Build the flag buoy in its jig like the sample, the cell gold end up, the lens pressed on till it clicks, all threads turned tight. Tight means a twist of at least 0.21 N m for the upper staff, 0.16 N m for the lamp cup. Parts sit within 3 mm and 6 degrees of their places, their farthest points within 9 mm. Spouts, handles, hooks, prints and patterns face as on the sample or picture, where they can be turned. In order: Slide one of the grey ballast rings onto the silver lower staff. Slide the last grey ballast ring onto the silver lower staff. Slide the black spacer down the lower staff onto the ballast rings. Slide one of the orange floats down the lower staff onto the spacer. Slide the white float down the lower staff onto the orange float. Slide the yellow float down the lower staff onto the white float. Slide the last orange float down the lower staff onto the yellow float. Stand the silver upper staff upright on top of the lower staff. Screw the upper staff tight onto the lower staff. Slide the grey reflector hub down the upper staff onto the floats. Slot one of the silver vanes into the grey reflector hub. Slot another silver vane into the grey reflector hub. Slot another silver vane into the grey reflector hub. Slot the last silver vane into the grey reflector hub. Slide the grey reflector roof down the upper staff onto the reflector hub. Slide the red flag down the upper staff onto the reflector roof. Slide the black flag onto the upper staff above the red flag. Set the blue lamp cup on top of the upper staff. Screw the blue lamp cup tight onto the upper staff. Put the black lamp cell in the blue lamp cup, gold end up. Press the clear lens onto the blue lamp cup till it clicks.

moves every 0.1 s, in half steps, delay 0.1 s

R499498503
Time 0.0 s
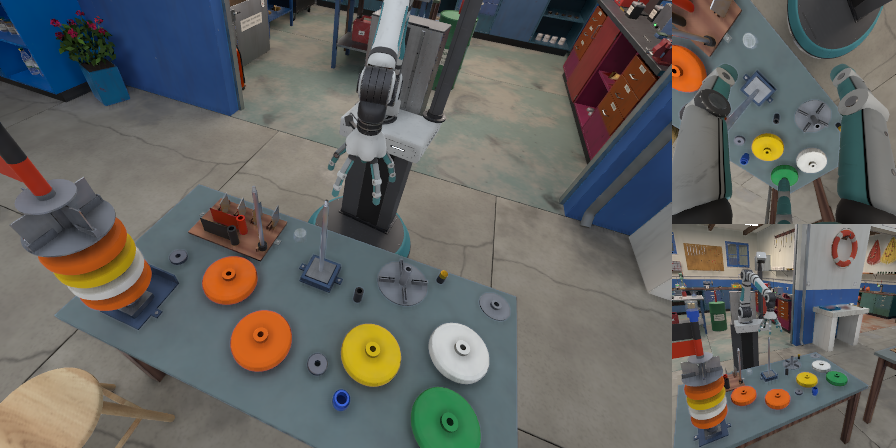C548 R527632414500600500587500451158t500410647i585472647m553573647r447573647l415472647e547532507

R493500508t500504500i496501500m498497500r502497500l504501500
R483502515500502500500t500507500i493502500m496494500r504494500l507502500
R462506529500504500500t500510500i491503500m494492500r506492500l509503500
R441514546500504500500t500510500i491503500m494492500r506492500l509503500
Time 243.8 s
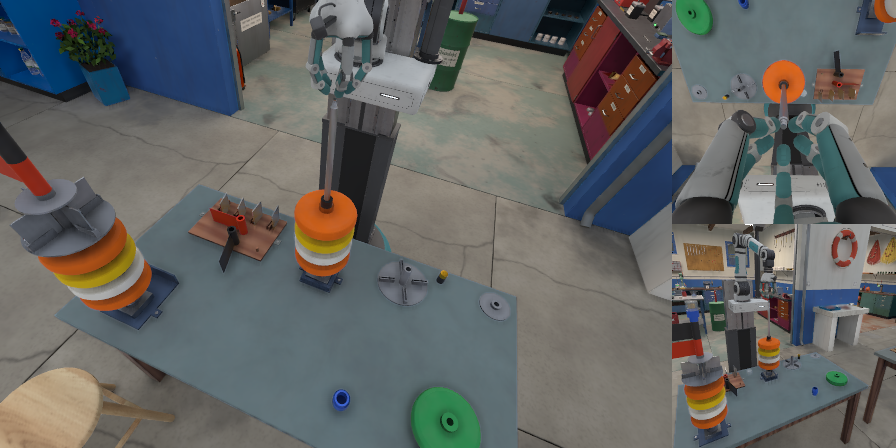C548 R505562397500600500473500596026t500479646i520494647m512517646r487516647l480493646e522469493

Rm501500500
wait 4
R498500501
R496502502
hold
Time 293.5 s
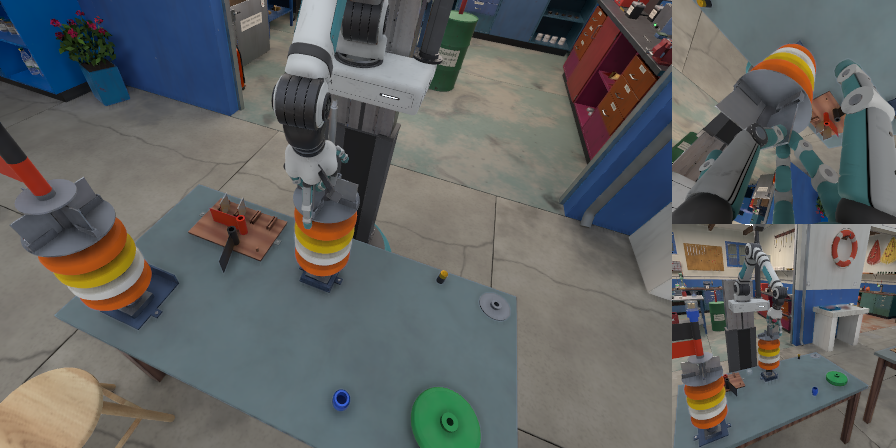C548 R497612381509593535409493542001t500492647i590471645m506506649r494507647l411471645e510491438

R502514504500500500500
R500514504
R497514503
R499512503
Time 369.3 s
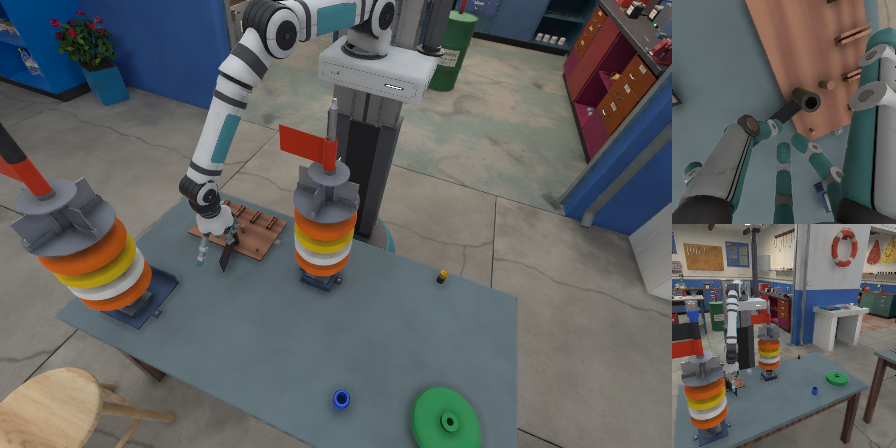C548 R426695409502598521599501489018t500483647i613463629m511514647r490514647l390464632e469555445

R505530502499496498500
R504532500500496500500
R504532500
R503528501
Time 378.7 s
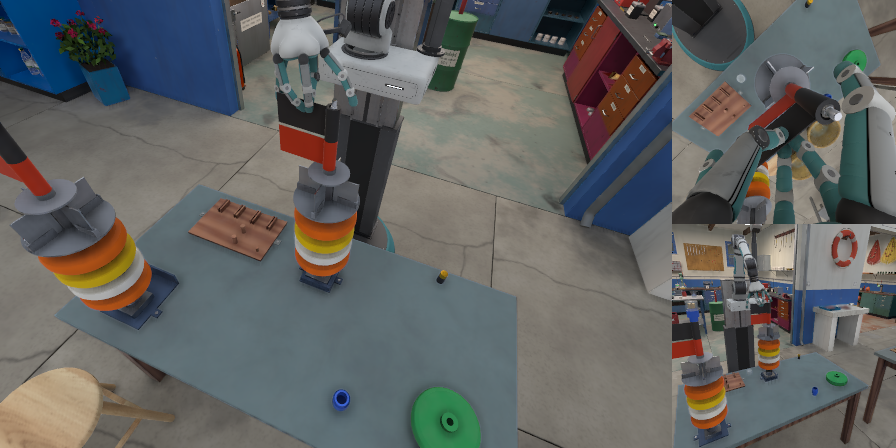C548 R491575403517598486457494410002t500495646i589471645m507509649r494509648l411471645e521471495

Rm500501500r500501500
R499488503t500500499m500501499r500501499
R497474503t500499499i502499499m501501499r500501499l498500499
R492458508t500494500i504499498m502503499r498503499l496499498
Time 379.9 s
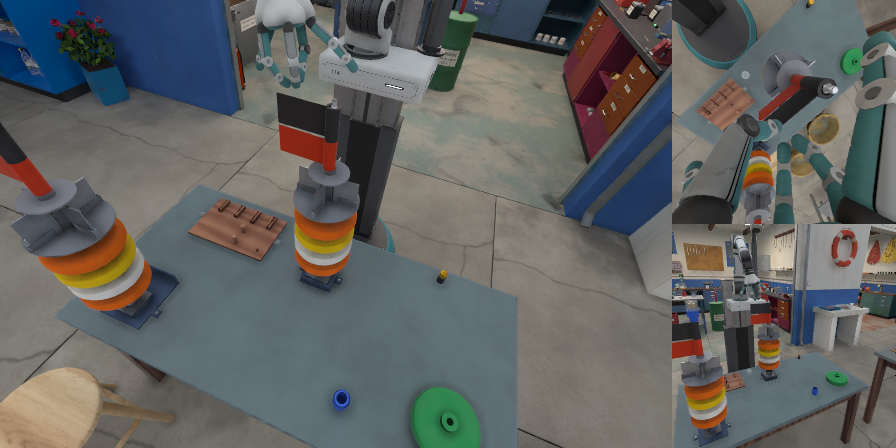C548 R485564406517598486457494410018t500483647i611463630m510514647r490514647l389464631e521470499

hold
hold
Rt500496501i498501501m502503501r498503502l501501501
Rt500479506i492503506m512517505r488517506l508503506
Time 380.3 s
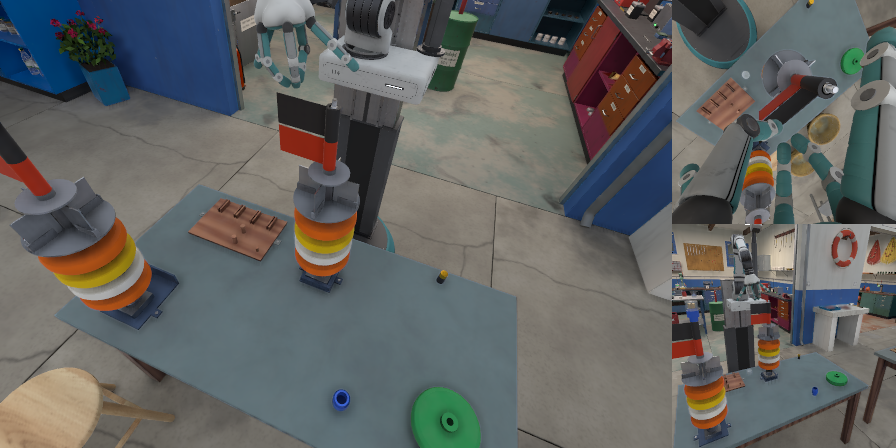C548 R484565406517598486457494410018t500483647i613463629m510514647r490514646l387463629e521470499

Rt500453506i483506512m528538506r473538506l517505512
Rt500439500i478507514m536550500r464550500l522507514
Rt500450494i481506511m531543494r469542494l519506511
hold
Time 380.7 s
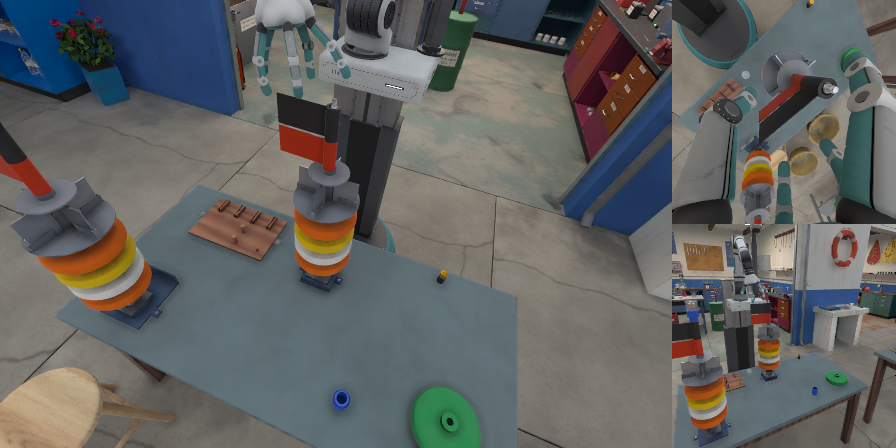C548 R484565406517598486457494410139t500420651i591470644m545562651r455562651l409470644e521470499

Rt500490496
hold
hold
hold
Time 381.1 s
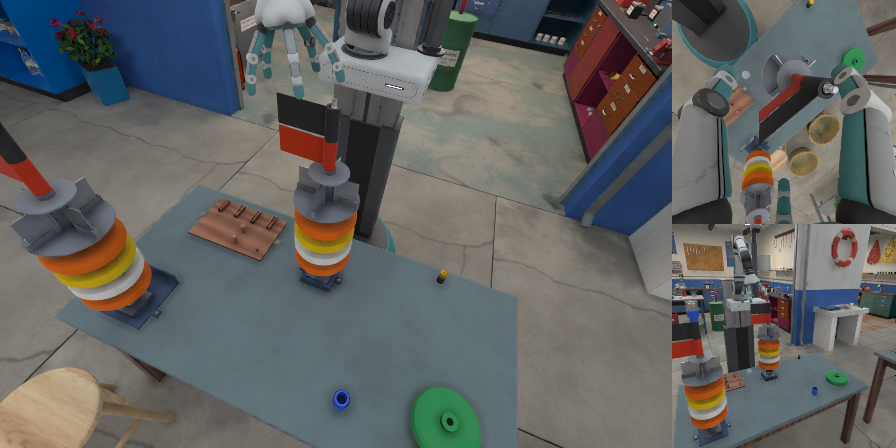C548 R484565406517598486457494410158t500410647i586472646m553573647r447572647l414472646e521470499

R487496499500496500500t500507500i496501500m498497500r502497500l504501500
R468494492501490502500t500510500i492503500m496494500r504494500l507502500
R441496479503480503500t500511500i490503500m494492500r506492500l509503500
R420500464503472503500t500509500i490503500m494492500r506492500l509503500
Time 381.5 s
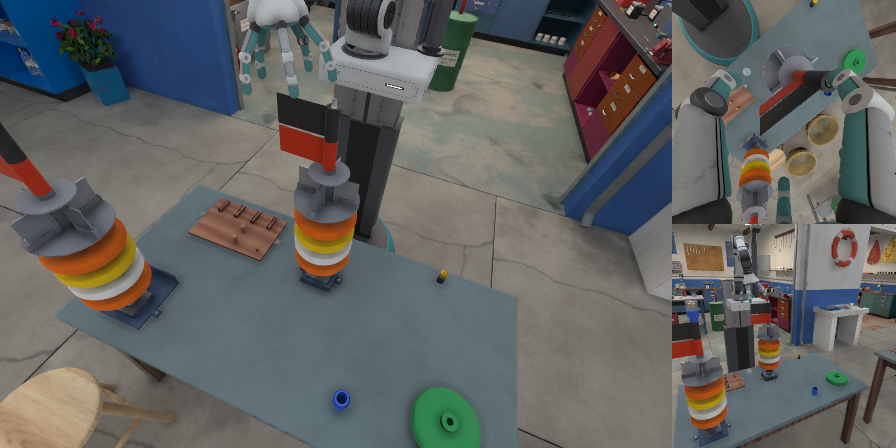C548 R478564404517598488464495407147t500420647i578475646m548567647r452566647l422474647e518471494

R414518449502466504500t500506500i490503500m494492500r506492500l510503500
R422538442502464506500t500505500i490503500m494492500r506492500l510503500
R442560440500464506500t500504500i490503500m494492500r506491500l510504500
R464576439500466506500t500505500i490504500m494491500r507491500l510504500
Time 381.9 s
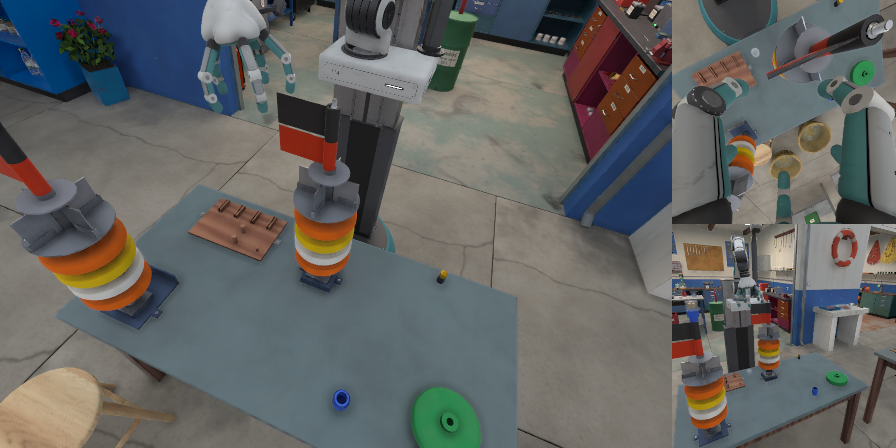C548 R462572392516599494489496401125t500428647i566478646m541556647r459556647l434478647e506479477

R482588442500470506500t500506500i489504500m493491500r507491500l511504500
R495594446500472506500t500508500i489504500m493491500r507491500l511503500
R503598449500472504500t500508500i489503500m493491500r507491500l511503500
R506600452498472505500t500508500i489503500m494491500r507491500l511503500
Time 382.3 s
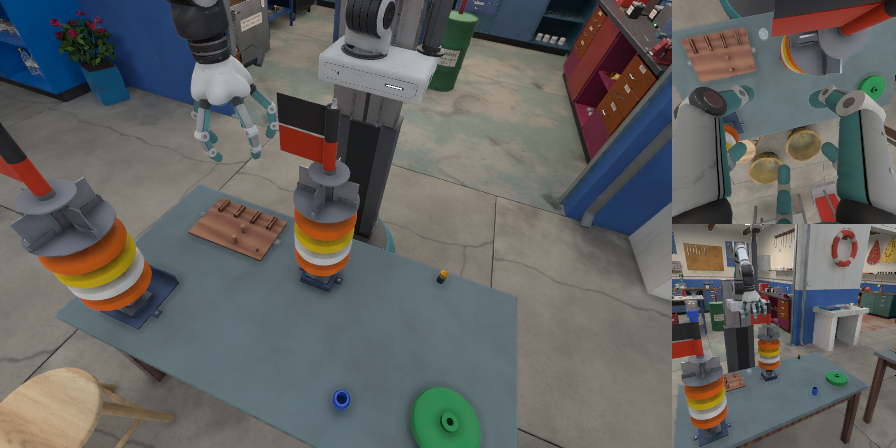C548 R459589381514599499509497400104t500436647i554483646m534547647r466546647l445482647e500487465

R508600456498474505500t500508500i489503500m494491500r507491500l511504500
R509600459498474505500t500508500i489504500m493491500r507491500l511504500
R508602462498474505500t500509500i489504500m493490500r507490500l511504500
R509602464500474504500t500510500i495502500m497495500r503495500l505502500
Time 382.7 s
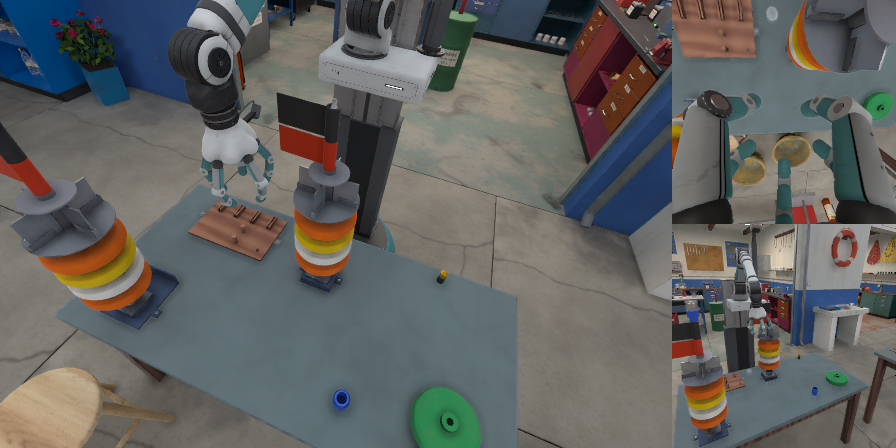C548 R461611371511599501529498404079t500446647i541487647m526536647r475536647l458487647e497499452

R509602464500474504500t500511500i496501500m497495500r502496500l505501500
R511602463497474503500t500511500
R510598466497474503500t500502499i496501499m497496499r503496499l505501499
R508588468497476503500t500507498i489504497m493490496r507490496l511504496
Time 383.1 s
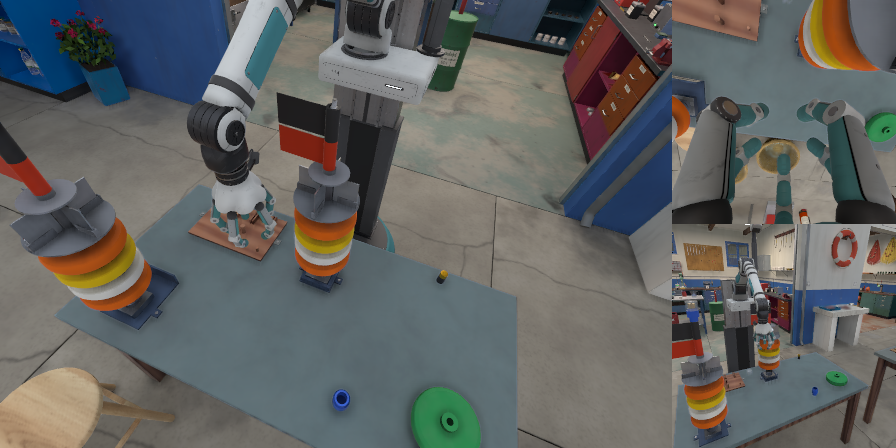C548 R463633363508600502547498412061t500459647i536488646m522530647r478530647l464488647e495514441

R507570475497482503500t500504500i500501500m499500500r500500499l500501500
R504552483497488503500t500506499i496501499m497496499r503496499l505502499
R502530490499492503500t500500501i505498502m503505502r497505502l495498502
R501514497498494501500
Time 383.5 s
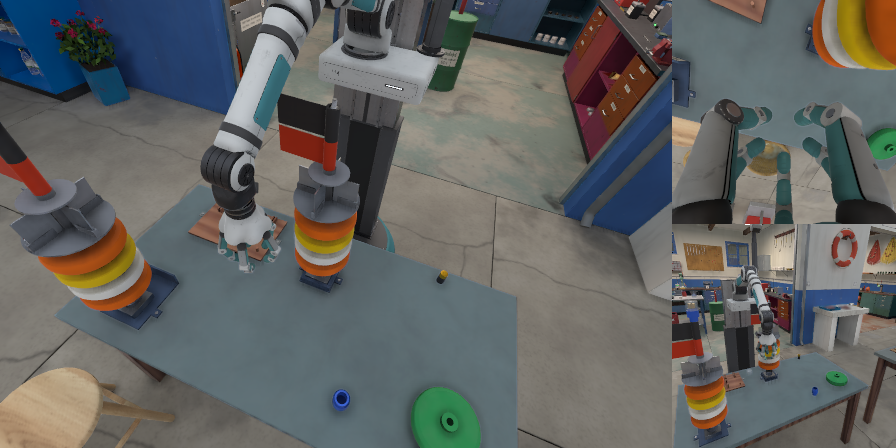C548 R464648357505600503558499418051t500464646i531490646m519526646r481526645l469490646e495528434

R500504500i504499501m503504501
R499502503
hold
hold
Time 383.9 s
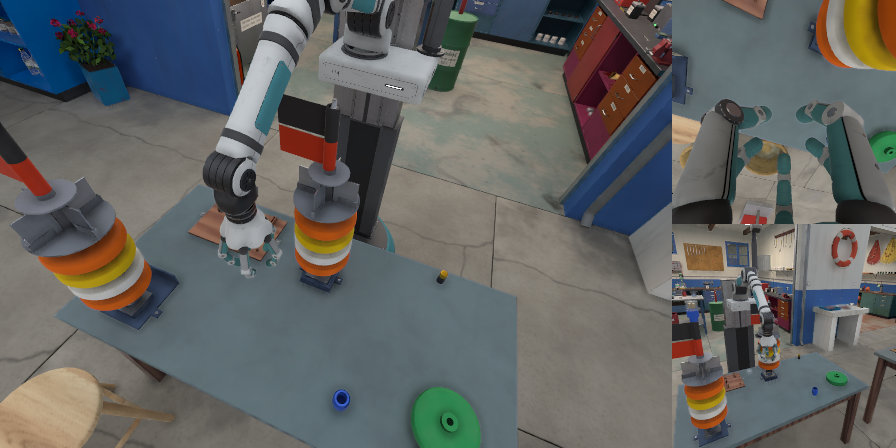C548 R464649357505600502559498419058t500463647i535489647m522530647r479530647l465489647e495529434

hold
B501503500
B506510500
B512522500
B518533500
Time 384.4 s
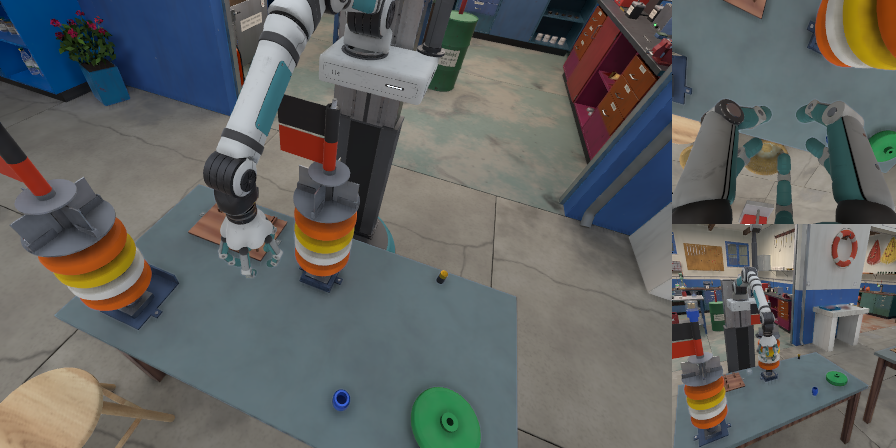C548 R465649356505600502559498419058t500463647i535489647m522530647r479530647l465489647e496529432

B524543500
B528550501
B530555501
R501496502 B531556500
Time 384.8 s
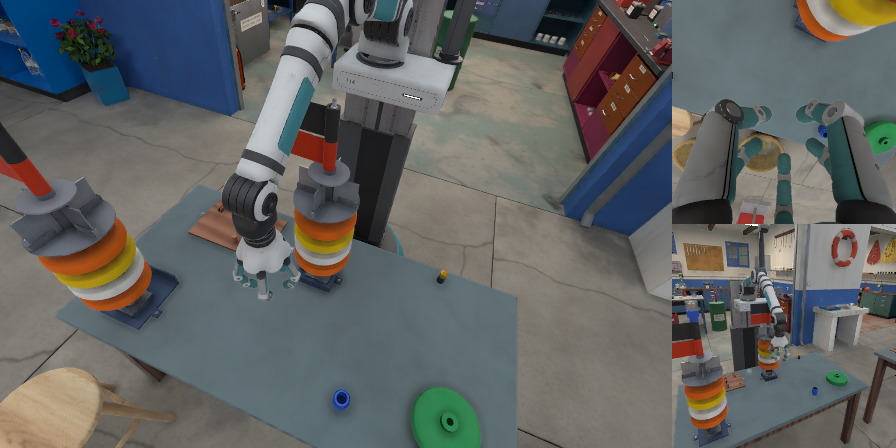C548 R478649341505600502559498419058t500463647i535489647m522530647r479530647l465489647e508529417

B531556500
B530553500
B527548500
B522540500
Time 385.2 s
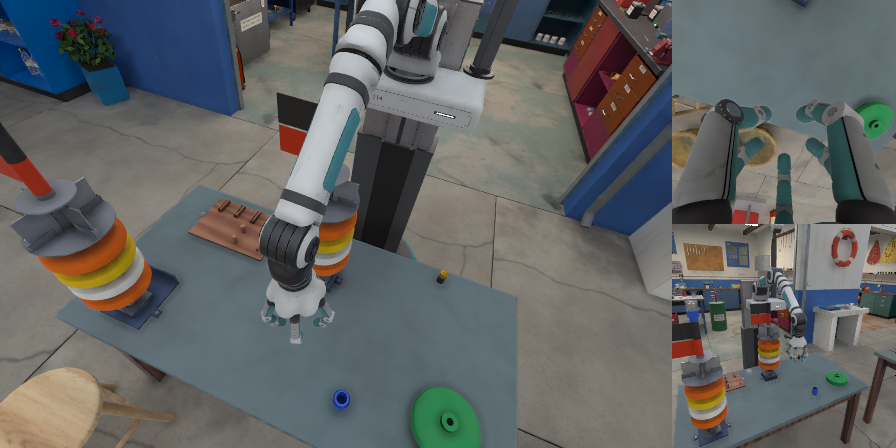C548 R495649320505600502559498419058t500463647i535489647m522530647r479530647l465489647e526529396

B517531501
B511520501
B505509500
hold
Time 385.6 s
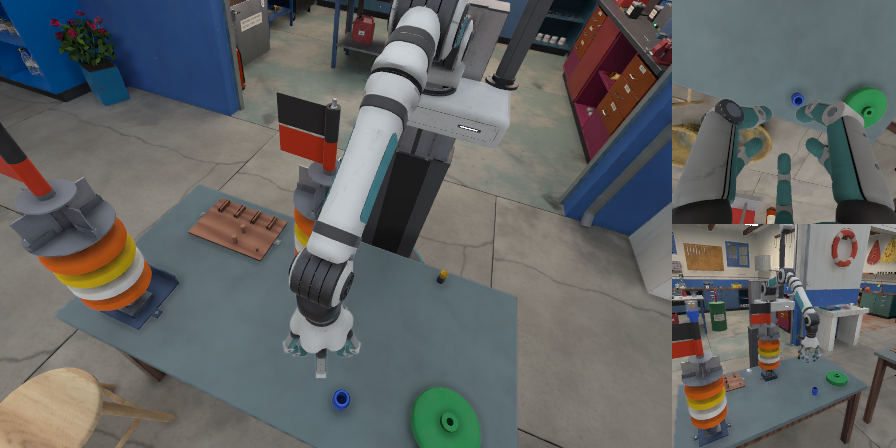C548 R506649307505600502559499419058t500463647i535489647m522530647r479530647l465489647e536529384

hold
hold
hold
hold
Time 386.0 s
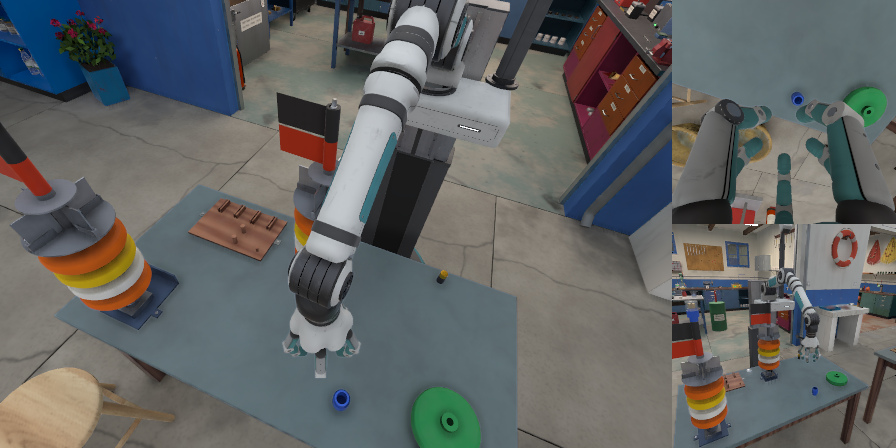C548 R506649307505600502559498419058t500463647i535489647m522530647r479530647l465489647e536529384

hold
hold
hold
R499502503
R499514503e499522498
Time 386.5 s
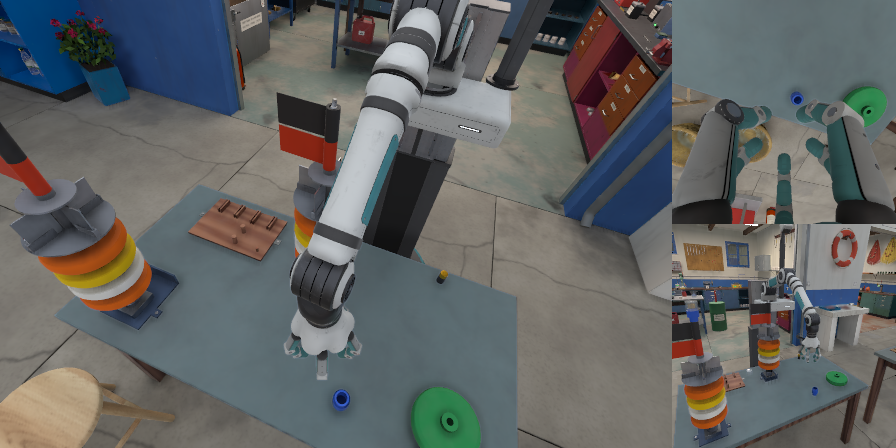C548 R506649307505600502559498419058t500463647i535489647m522530647r479530647l465489647e536529384

R499532503e499538498
R501544502e499548498
R501544502e499548498
R499540503e500546500
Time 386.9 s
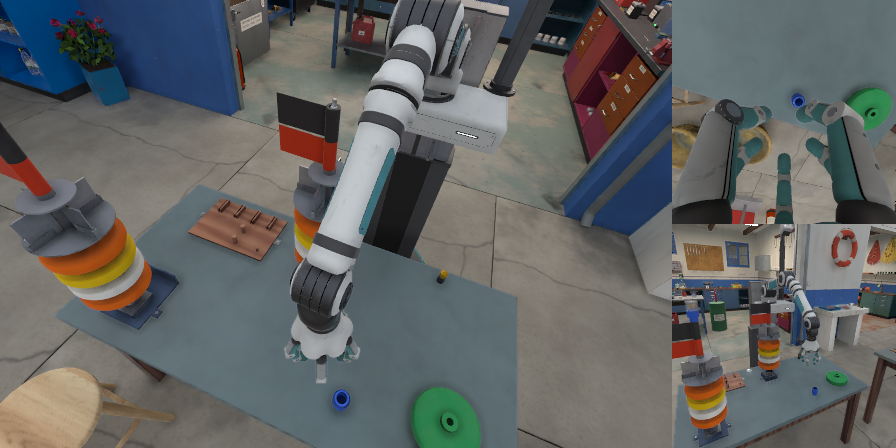C548 R506657307505600502559498419058t500463647i535489647m522530647r479530647l465489647e536538383

R499526503e500534500
Re501516502
hold
hold
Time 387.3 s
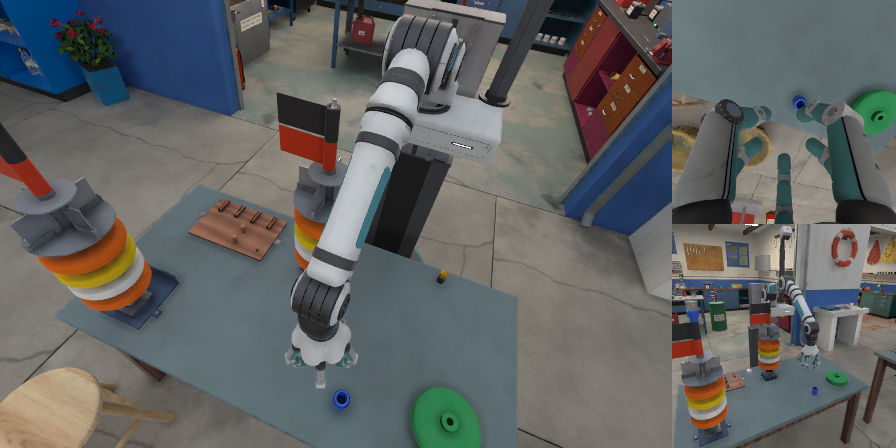C548 R506662307505600502559498419058t500463647i535489647m522530647r479530647l465489647e536542384

hold
hold
R504512500500496500500
R512528497500492500500
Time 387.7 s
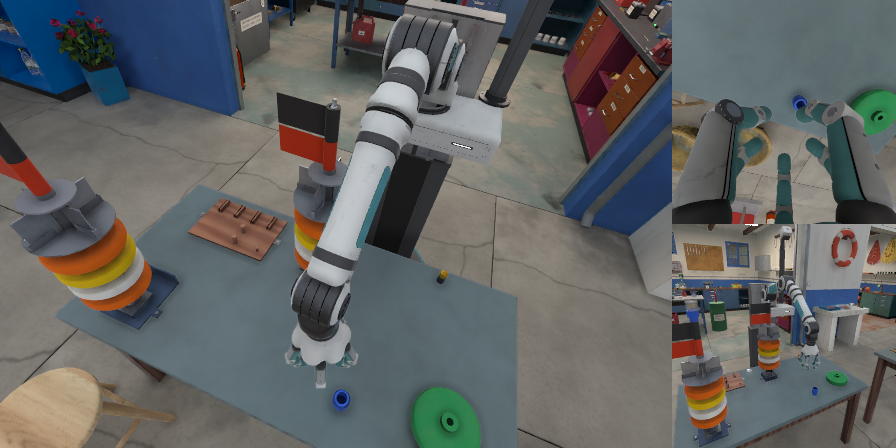C548 R506662307505600502559498419058t500463647i535489647m522530647r479530647l465489647e536542384

R522556491499486503500
R529580486497480503500
R535596485497478503500
R538600482497476503500
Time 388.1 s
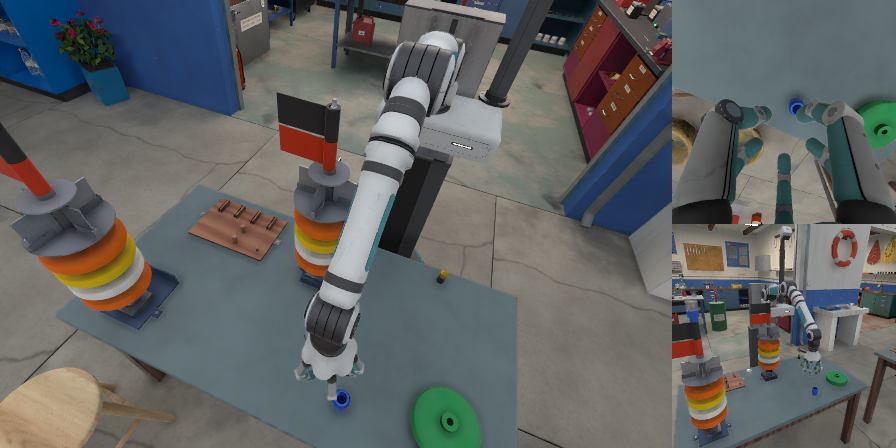C548 R511675304504600502568499427058t500463647i535489647m522530647r479530647l465489647e538550380

R536598483497476503500
R535592485497476503500
R528574489497482503500
R520554492499486503500
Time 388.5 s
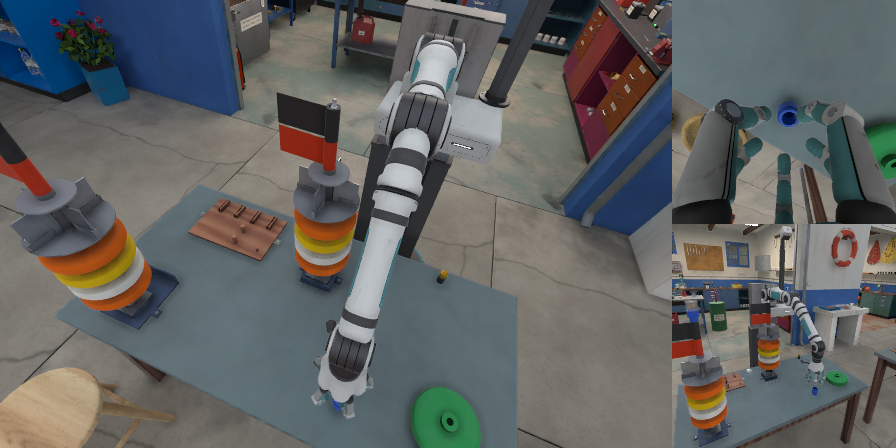C548 R519696300501600501580500440058t500463647i535489647m522530647r479530647l465489647e542568376

R511532495498492501500
R506516500498496501500
R502506499
hold
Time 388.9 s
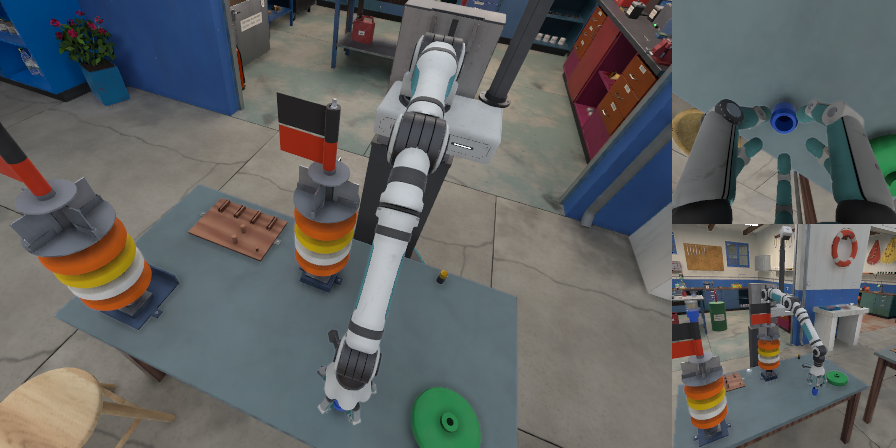C548 R521703299500600501583501444058t500463647i535489647m522530647r479530647l465489647e544577376

hold
hold
hold
R500510504499498498500
R500522504
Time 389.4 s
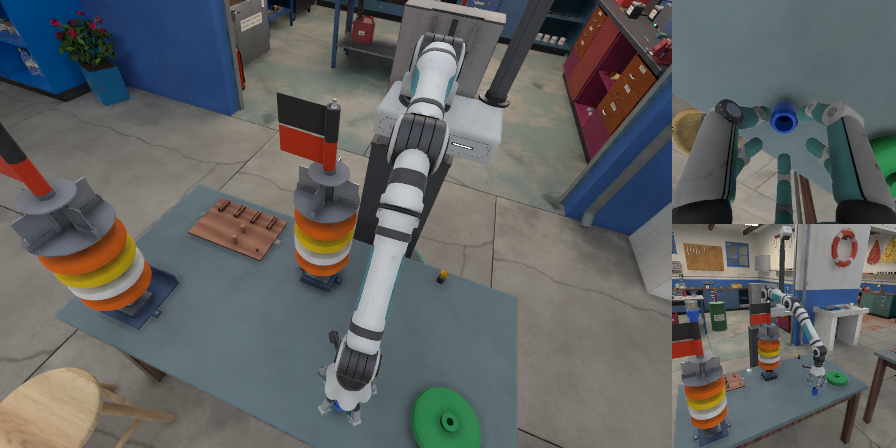C548 R521703299500600500583501444058t500463647i535489647m522530647r479530647l465489647e544577376

R500532504
R499536503
R499536503
R499530503
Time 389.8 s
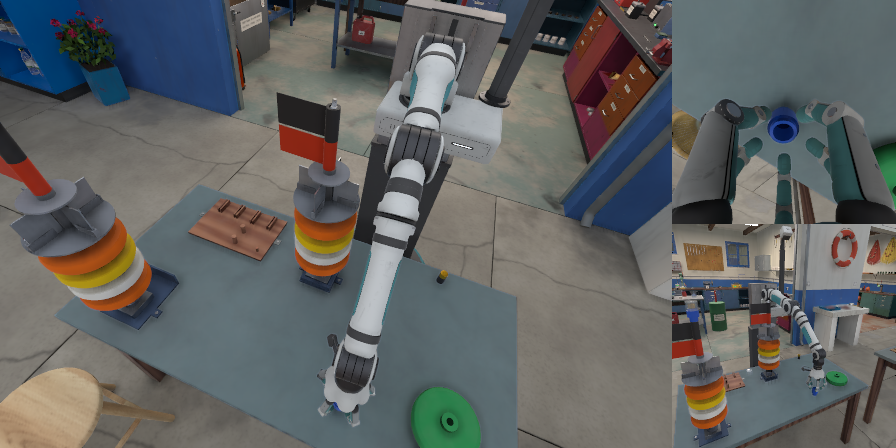C548 R521709299501600500584500445058t500463647i535489647m522530647r479530647l465489647e544585377

R499522503
R499514503t500502500i498500500m499498500r501498500l502501500
R499506503t500506500i495501500m497495500r503496500l505502500
R499502503t500509500i492503500m495493500r505493500l505502500
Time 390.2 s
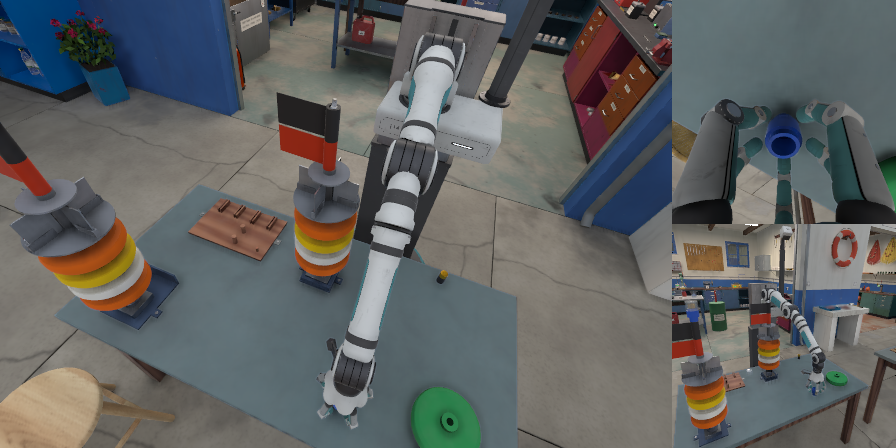C548 R521715299500600500584500445056t500464647i534489647m521529647r479529647l466489647e545593379

Rt500506500i495502500m497496500r503496500l505502500
Rt500506500i495502500m496496500r503496500l505502500
Rt500501500i499500500m499499500r501499500l502500500
Rt500505498i493502497m495493497r505494497l507502497
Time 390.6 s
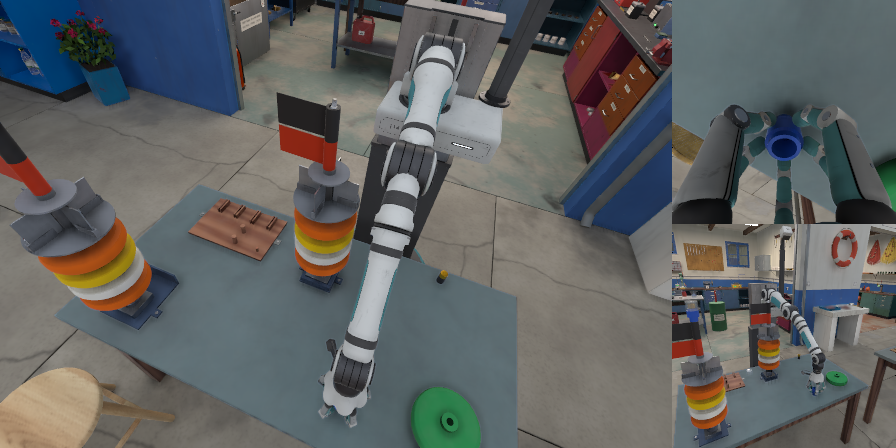C548 R521716299500600500584500445042t500472647i528491647m517524647r483524647l472491647e545594379

Rt500511495i485505493m491487493r509487493l515505493
Rt500516492i478507489m486481488r513481489l522507488
hold
Rr512484490
Rt500515493
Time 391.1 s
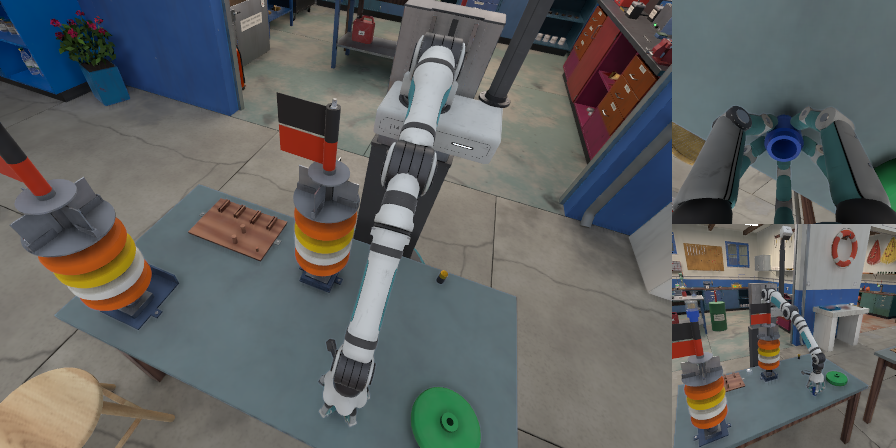C548 R521715299500600500584500445035t500474646i525492645m515521646r485520645l474492646e545594379

hold
R501496502
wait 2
R500496504
R500488504
R499474503
R496450506498494501500
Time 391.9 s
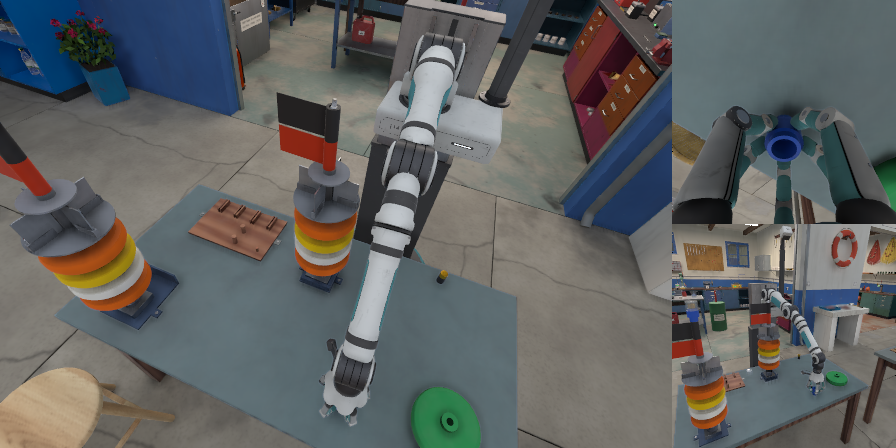C548 R521715299500600500584500445035t500474646i525492645m515521646r485520645l474492646e545592378

R489422511500486500500i480505490m487483489
R484400513500478500500
R481392517500474500500
R482388518500472500500
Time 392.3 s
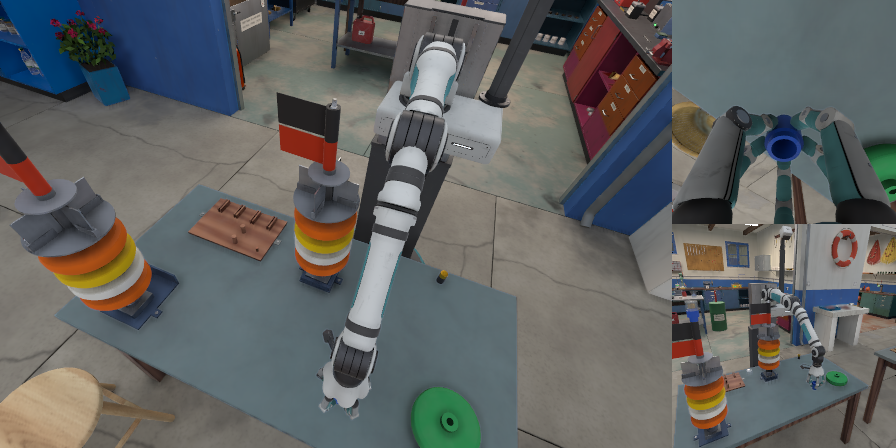C548 R519698301500600499589500455035t500474646i525492645m515521646r485520645l474492646e542566376

R482386518502470499500
R479386517502470499500
R479386517502470499500
R480388519502470499500
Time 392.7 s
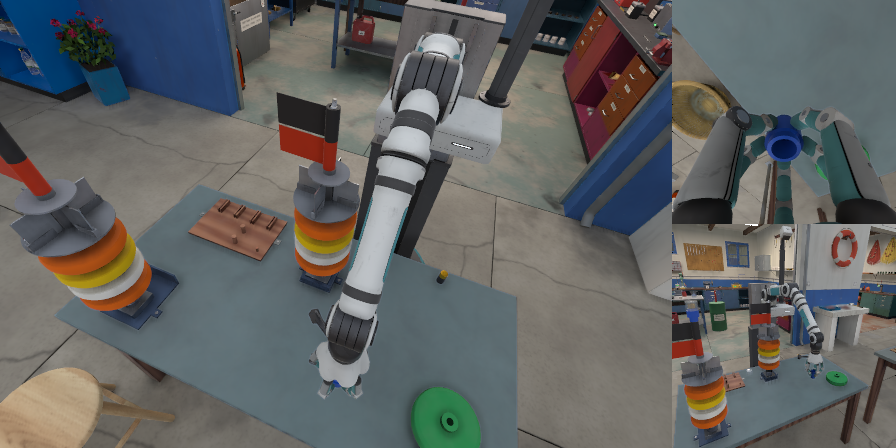C548 R515677304500600499596500473035t500474646i525492645m515521646r485520645l474492646e541550379

R479388517502470499500
R479390517500472500500
R481392517500472500500i479504490r513484490l521506489
R483406516502476499500
